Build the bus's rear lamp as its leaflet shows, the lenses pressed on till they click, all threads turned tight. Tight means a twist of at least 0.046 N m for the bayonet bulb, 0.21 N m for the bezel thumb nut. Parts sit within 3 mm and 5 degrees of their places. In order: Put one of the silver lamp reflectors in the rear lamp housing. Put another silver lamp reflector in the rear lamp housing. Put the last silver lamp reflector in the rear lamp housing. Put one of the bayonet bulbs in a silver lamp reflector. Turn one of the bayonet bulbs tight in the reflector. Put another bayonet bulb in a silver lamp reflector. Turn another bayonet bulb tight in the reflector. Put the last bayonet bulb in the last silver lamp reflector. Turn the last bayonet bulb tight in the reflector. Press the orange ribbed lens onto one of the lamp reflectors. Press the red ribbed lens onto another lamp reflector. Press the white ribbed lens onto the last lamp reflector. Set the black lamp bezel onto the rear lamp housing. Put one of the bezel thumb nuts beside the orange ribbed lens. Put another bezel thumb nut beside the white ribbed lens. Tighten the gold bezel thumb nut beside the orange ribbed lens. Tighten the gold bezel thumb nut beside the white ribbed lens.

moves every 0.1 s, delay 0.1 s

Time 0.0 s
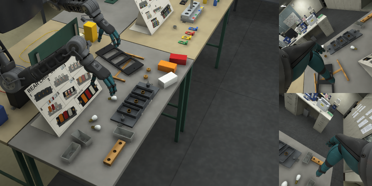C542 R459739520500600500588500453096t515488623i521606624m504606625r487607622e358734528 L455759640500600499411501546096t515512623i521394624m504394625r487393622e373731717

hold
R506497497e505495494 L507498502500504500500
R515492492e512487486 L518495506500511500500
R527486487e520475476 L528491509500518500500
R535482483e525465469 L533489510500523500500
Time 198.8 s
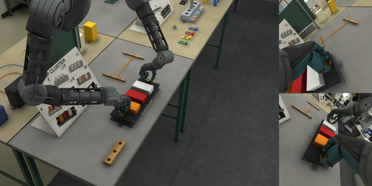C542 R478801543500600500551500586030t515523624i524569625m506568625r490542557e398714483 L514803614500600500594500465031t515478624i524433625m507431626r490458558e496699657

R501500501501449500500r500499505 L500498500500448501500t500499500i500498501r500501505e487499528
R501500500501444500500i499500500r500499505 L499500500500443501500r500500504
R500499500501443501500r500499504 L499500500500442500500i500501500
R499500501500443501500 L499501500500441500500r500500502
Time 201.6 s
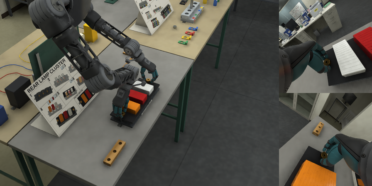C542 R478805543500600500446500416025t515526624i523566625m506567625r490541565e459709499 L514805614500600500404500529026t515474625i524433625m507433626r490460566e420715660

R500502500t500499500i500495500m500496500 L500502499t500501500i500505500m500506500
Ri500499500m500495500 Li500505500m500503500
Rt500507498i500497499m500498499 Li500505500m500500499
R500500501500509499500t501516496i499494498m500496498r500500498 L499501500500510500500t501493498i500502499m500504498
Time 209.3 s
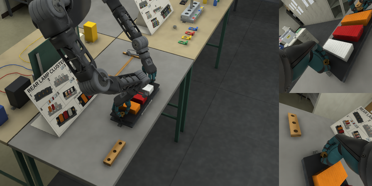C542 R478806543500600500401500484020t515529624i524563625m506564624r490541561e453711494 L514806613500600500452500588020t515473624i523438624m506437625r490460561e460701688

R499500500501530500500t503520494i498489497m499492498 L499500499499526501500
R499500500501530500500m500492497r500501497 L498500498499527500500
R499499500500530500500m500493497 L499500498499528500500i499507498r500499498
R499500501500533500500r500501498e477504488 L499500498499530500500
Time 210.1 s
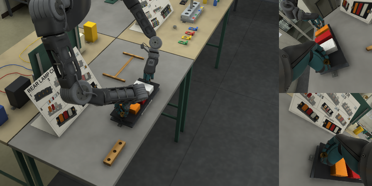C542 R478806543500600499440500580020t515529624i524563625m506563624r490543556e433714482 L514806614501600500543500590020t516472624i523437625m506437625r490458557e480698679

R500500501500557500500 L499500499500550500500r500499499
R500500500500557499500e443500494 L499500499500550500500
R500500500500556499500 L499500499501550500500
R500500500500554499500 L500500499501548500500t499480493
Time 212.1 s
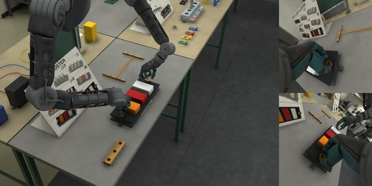C542 R478802543501600499514501599032t514523624i524570625m506569625r490541561e410713477 L514802613500600500592500540034t516478624i523430625m506429626r490458561e490698668

R500500500501443500500r500500504 L500500500500455500500r500501505
R499500501501442501500 L499500500500455500500
R500500500500443501500 L499501500499455500500t499500500
R500500500500443501500r500500501 L499500500499455500500
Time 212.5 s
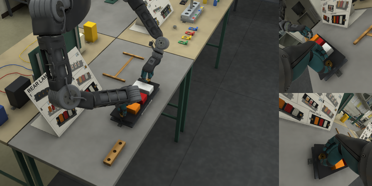C542 R478802543501600500439500579032t515523624i524570625m506570626r490541565e432713479 L514802613500600500550500587033t515478624i523429625m507429626r490459565e481697680

R500500500500444501500 L500500500500456500500e480492525
R500500500500447501500 L500500499500459500500
R500500500500451500500 L500501500500461499500
R499500500499456500500 L499501500500465500500
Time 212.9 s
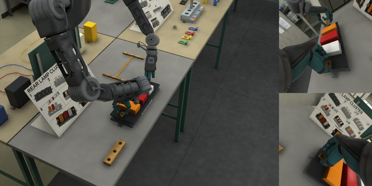C542 R478802543500600501401500517032t515523624i524570625m506570626r490540566e448712488 L514802614500600501493499600033t515478624i523429625m507429626r490459566e474694689

R499500500499461500500 L499500499499469500500e479503508
R501500500500465500500 L500499498499472500500e463514503
R500500500500465500500 L498500498500472500500
R499502500500461500500 L500502499500468500500
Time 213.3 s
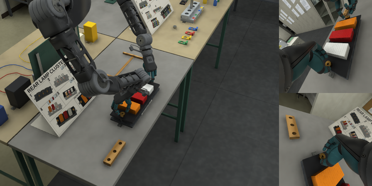C542 R478802543500600501406500465032t515523624i524570625m506570626r490540566e455710493 L514802613499600499454500589033t515478624i523429625m507429626r490459566e462698690

R500504501500458500500 L502504501500465499500
R500506500499460500500e509498512 L501508503501467500500
R500509499499467500500 L499510504502472500500
R501507500500479500500 L500508503502482500500
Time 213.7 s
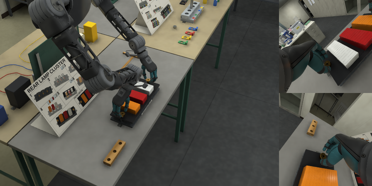C542 R478804543499600500439500421032t515523624i524570625m506570626r490540566e460709498 L514804613500600499421501561033t515478624i523429625m507429626r490459566e437710678

R501503500500491499500 L499505501501491500500
hold
R500500501
hold
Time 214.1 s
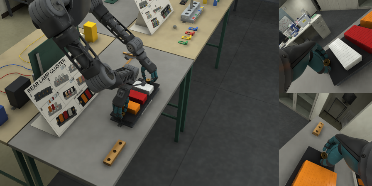C542 R478805543500600500445500416032t515523624i524570625m506570626r490540566e460709499 L514805614500600500416500555033t515478624i523429625m507429626r490459566e432712674

L500500500
Rt500505500i500495500m501495500 Lt500495500i500504500m500506500
R500501500
Ri500495500m500494500 L500501500i500504500m500506500
R500502500t500499500i500495500m500494500 Lt500501500i500504500m500506500
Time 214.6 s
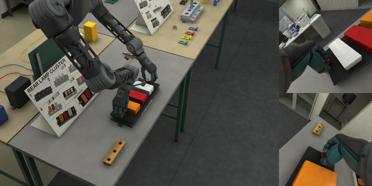C542 R478805543500600500445500416024t515527624i524566625m507566626r490540566e460709499 L514805614500600500416500555026t515474624i523433625m507434626r490459566e432712674

Ri500495500m500499499 L500502499t500501500i500504500m500506500
Ri500495500m500500499 Li500505500m500501499
R500500501500503500500t500506499i499498499m500496498 Li500505500
R500500501500514500500t501514497i499494498m499491498r500500497 Lt500498500i500501500m500502499
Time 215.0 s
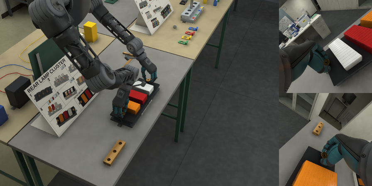C542 R478805543500600500445500417024t515525624i524563626m506565625r490540566e460709499 L514806613500600500416500555024t515476625i523437626m507437626r490459566e432712674

R500500501500528500500t502521494i498490496m499488496 L499500500500501500500t501490498i500503499m499507498r500500499
R500500501500542500500t502517495i499491497m499490496r500500497 Lt502482495i499507497m499511497r500500497
R499500501501552500500t502513497i499493498m500491497r500500497 Lt502478493i498510496m499512495
R499500501501556500500t502514496 L500500500500501500500t502482495i498509497m500511496r500500497
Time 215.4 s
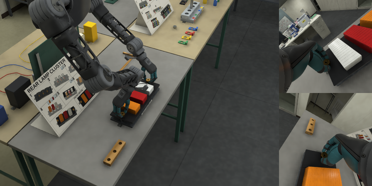C542 R478805543500600500414500448019t515528624i524563625m506563625r490540563e456711497 L514806613500600500417500555021t515473624i524438625m506438625r490459564e432712674

R500500500500556501500r500500497 Lt501486497i499507498m500509497r500500497
R500500501500556501500t501517495i498492497m500491496r500501497
R500500500500556500500i498491497m500490496e465507477 Lr500500497
R500500500500556500500t501515496i498492497m500491496r500501497 L499500500500501500500r500499497
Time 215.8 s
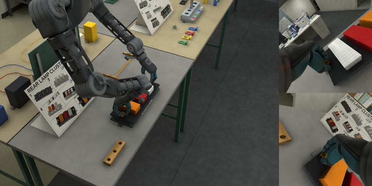C542 R478805543500600500403500526020t515528624i524562625m506563626r490541559e446713488 L514806613500600500417500556021t515474624i524438625m506438626r490459560e433712675

R500500501500556500500t501514496i498493498
R500500500500556500500m499492496r500501498 Lt500484495m500509496r500499498
R500500500500556500500 L499500501500501500500t500485496r500499498
R500500500500556500500i499493498r500501499 Lt500483495i499508498m500510496
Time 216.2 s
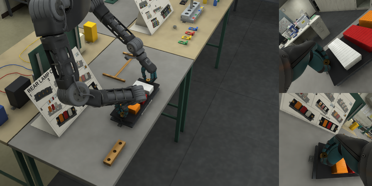C542 R478805543499600500451500587020t515528624i524563625m506563625r490542556e427714479 L514806613500600500418500557020t515473624i524438625m506438626r490458557e434711675

R500500500500556499500t501517495i499492497m500491496 Lt501481494i499509497m499511495r500499499
R500500500500556499500t501519494i499491497m500490496e443500503 Lt501480494i498510497m499512495
R500500500500553500500t502520494i498490497m500489496 L500500500500501500500
R500500500500543500500m499488495 L500500500
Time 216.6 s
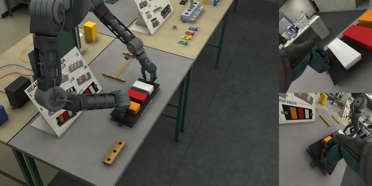C542 R478805543500600500527500596019t514528624i524562625m507563625r490543556e405714480 L514806613500600499418501558020t515473624i524438625m506438626r490457556e434711676

R500500500499531500500 Lt501481494m500511495
R500500499499516500500t503519494i498491497 Lt500487497i499507498m500508497
Rt503513497i499494498m500491497
Rt503514496m500491496 Lt500485496i499508497m500510496
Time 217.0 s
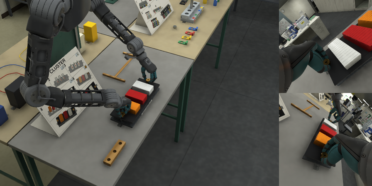C542 R478805543499600500560500580019t514528624i524562625m506563625r490543556e396715486 L514806613500600499419501558020t515473624i524438625m506438626r490457556e434711676

Rt503516496i499492498m500490496 Lt500486496i499507497m500509496
Rt502518495i498491497m499489495
Li499507498m499508497
R500499500t501508498i499496499m500495498
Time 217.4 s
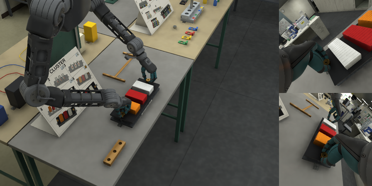C542 R478805543500600500560500580019t515528624i524563625m506563625r490543556e396715486 L514806613500600500419501558021t515473624i524438625m506438626r490457556e434711676

R500496499t500499500i500501500m501501500
R500493499t500497500i500503500m501503500
R500489500t500495500i500504500m500504500
R500491501500492500500t500495500i500506500m500506500r500499503
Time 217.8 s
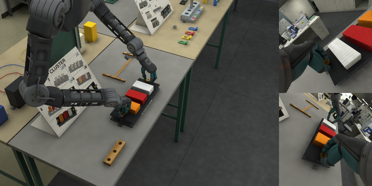C542 R478803543500600500560500580025t515525624i524566625m507566625r490543556e395714486 L514806613500600500419501558020t515473624i524438625m506438626r490457556e434711676

R500495501500481500500t500498500i500505500m500505500r500499505
R501498500500467499500r500499506 Lm500509496
R499499500501456500500r500499506
R499500500501449500500r500499505
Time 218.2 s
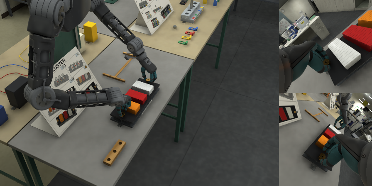C542 R478802543501600500523500597032t515523624i524570625m507571625r490541562e408713477 L514806613501600500419501558020t515473624i524438625m506438625r490457556e434711676

R500500500501447500500r500499504 Lm500508497
R500500501501447501500
R500499501500448501500
R500499501500448500500
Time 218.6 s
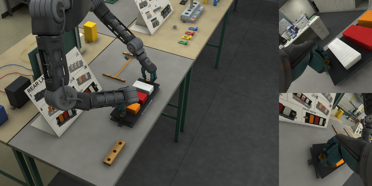C542 R478802543501600500452500588032t515523624i524571625m507571625r490540566e428713478 L514806613501600500419501558020t515474624i524438625m506438625r490457556e434711676

R499500501500447500500
R500500500500447501500
R500500500500447501500
R500502500499448500500
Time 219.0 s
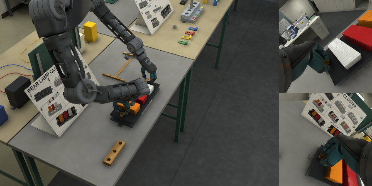C542 R478801543500600501405500533032t515523624i524571625m507571625r490540566e446712485 L514806613501600500419501558020t515474624i524438625m506438625r490457556e434711676

R500504501499448500500
R500507501499455500500
R500509500500465500500
R499507499500479500500
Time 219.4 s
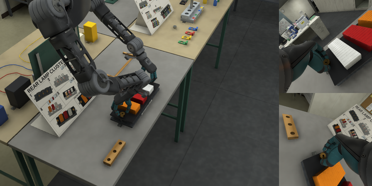C542 R478804543500600500404500471032t515523624i524571625m507571625r490540566e455710494 L514806613501600500419501558020t515474624i524438625m506438626r490457556e434711676

R500503500
hold
hold
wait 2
R500501500t500504500i500495500m500495500 Lt500483495i498509497m500509496
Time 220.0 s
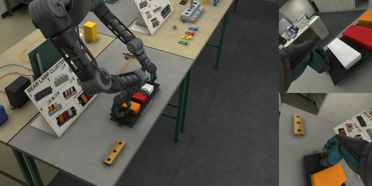C542 R478805543500600500407500464032t515523624i524571625m507571625r490540566e456710496 L514806613500600500419501558020t515474624i524438625m506438626r490457556e434711676

Lt500482495m500510496
R500502500t500504500i500494500m500495500 Lt500481495i498510497
Rt500504500i500494500m500494500
R499501500t500499500i500494500
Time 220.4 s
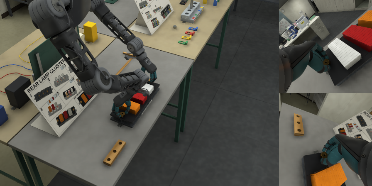C542 R478805543500600500407500464023t515527624i524565626m507565626r490540566e456710496 L514806613500600500419501558020t514473624i524438625m507438626r490457556e434711676

Rt500503499i499497499m500498499
Rt501515496i498494498m499494497r500500498
Rt503526491i498490496m499490495r500500497 L500500500500502500500
R500500501500505500500t503529490i498488496m499488495 L500500499500513500500
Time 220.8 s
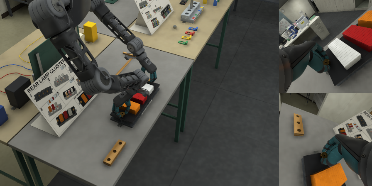C542 R478805543500600500407500464020t515528624i524563625m506563625r490540564e456710496 L514806613500600499419501559020t514473624i523439625m507438626r490457556e435711676

R500500501500510500500i498486495m500487494r500500497 L499500498500524500500e548482530
R500500501500511501500r500500497 L499500500500528500500t503479494m499511496e555478528
R499500500500511500500 L499500499499527501500t504476492i498510496m499512495e555477520
R499500500500511500500r500500497 L499500499499526501500t504478493i498509497m499511496
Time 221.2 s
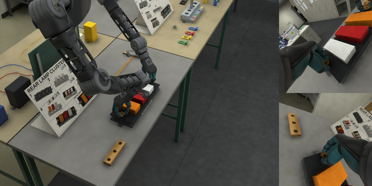C542 R478806543500600500403500477019t514529624i524562625m507563625r490541561e455711495 L514806613500600500444500583020t513474624i523439625m506438626r490457556e454703686

R500500500500511500500 L499500499499526500500t504480494i499508497m500510496
R500500500500510500500 L499500500500526500500t503477493i499509497m500511496
R500500500500511500500t505527490r500501498 L499501500500526501500t503478494i499508497m500510496
R499500501500511500500 L499500500500527501500t502476492i498510496m500511495
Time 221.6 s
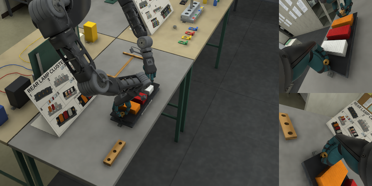C542 R478805543500600500400500492019t513529624i524562625m507563625r490541558e453711493 L514806614501600500477500597020t514474624i524439625m506439626r490457556e473695688

R499500501500511500500 L499500499499528501500t502474491i498512495m499513494
R500500501500513500500r500501498 L499500499499532500500t502473490i498513495
R500500501500518500500e488504493 L499500499500542500500t502475492i498511496m499512495
R500500501501521500500 L499500499500552500500t502473490i498513495m500513494
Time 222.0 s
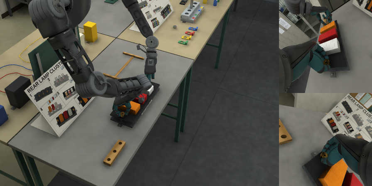C542 R478806543500600500401500511019t514529624i524562625m507563625r490542556e450712491 L514806614501600500523500597019t514473624i523439625m506438626r490457556e478697683

R500500501501523500500 L499500499500557500500
R500500501500524500500 L500500500500558500500
R500500501500524500500 L499500500501558500500
R500500501500523500500t508527490m498486494r500501500 L500500500501558500500
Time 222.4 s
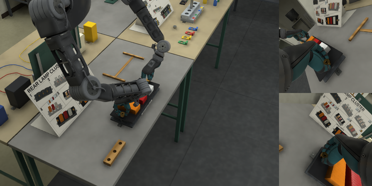C542 R478806543500600500409500542019t511529624i524562625m507564625r490542556e444713487 L514806614500600499585500552019t516473624i524438625m507439625r490457556e489700669

R500500502501523500500 L500500501501558500500e524498461
R500500502501522500500 L501499501501554500500
R500500502500518500500t511527490 L501499502501544499500
R501500502500513500500 L501499502501530499500t496474491i497516494m499511495
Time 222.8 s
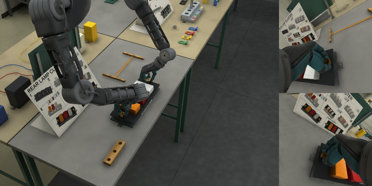C542 R477806543500600500425500566018t509529623i524561625m506564625r490543556e438714483 L513806613500600499598500482018t520472624i524437625m507441625r490457556e496699656

Rt514528490 L502499503501515500500
L502499503501505500500t493474491
Rt515528490
Lt491475491
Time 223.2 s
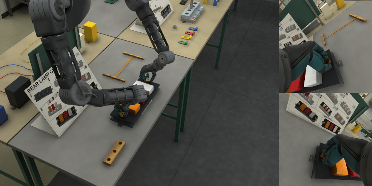C542 R477806543500600500429500570019t509529624i524561625m506564625r490543556e437714482 L513806613500600499595500469018t521472624i522437625m505441625r490457556e497699654

Rt510517495i498493498m500491497 Lt495485495i499510497m500506497
R501499502t501503500i500499500m500498500 Lt499497500i500502500m500501500
Rt499498500i500502500m500502500 L502498502t500502500i500498500m500498500
R501499502t500497500i500504500m499504500 Lt500504500i500496500m500496500
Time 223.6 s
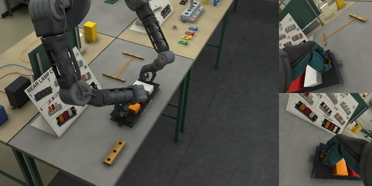C542 R477805543500600500429500570022t509527624i525562625m506565626r490543556e437714482 L514806613500600499595500469021t521473624i522435626m505439626r490457556e497699654

R501494501t501494500i500509500m500508500r500499502 L501494502t499507500i500492500m500489500r500501502
R500484500t504494500i500510500m500506500r500499505 L500484501t497506500i501492500m501489499r500501505
R500473499t505496500i499506500r500497507 L500472500t496503500i501496500m501490499r500501505
R501463499t504499500r500498507 L501463500t496500500i501500500m501497500r500501506
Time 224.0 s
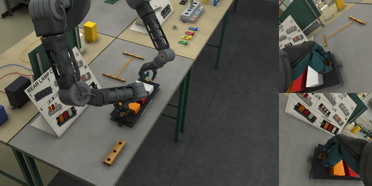C542 R477799543500600500429500571036t512521624i524572625m506572626r490542560e436712479 L514800614500600500595500469037t518479624i523427625m506427625r490458560e498697659

R501456499r500499505 L501456500m500501500r500501505
R500451499t501501500r500500503 L500452500t498499500r500501504e507478525
R499453500 L500453500m500501500
R500460500r500500501 L500460501
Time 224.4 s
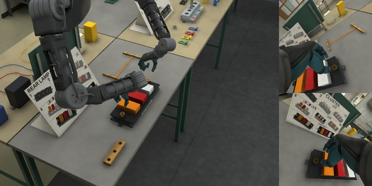C542 R478780543500600500429500571035t514522624i524572625m506572625r490540565e435708471 L514781614501600500595499469035t515478624i524428625m506428625r490459565e500688669

R500472500 L500472501r500500501
R500486499 L500486500
hold
hold
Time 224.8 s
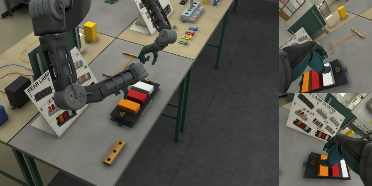C542 R478773543500600500429500571035t514522624i524572625m506572625r490540566e435707469 L514773614500600500595500469035t515478624i524428625m506428625r490459566e501686672

hold
hold
hold
hold
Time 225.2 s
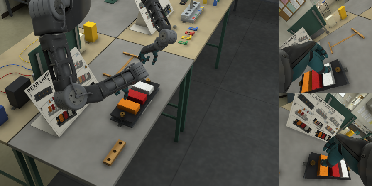C542 R478773543500600500429500571035t514522624i524572625m506572625r490540566e435707469 L514773614500600500595500469035t515478624i524428625m506428625r490459566e501686671

hold
hold
hold
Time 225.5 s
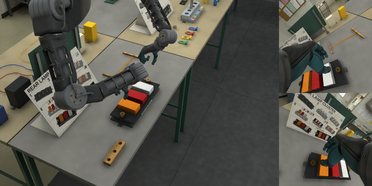C542 R478773543500600500429500571035t514522624i524572625m506572625r490540566e435707469 L514773614500600500595500469035t515478624i524428625m506428625r490459566e501686671

hold
hold
hold
hold
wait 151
done
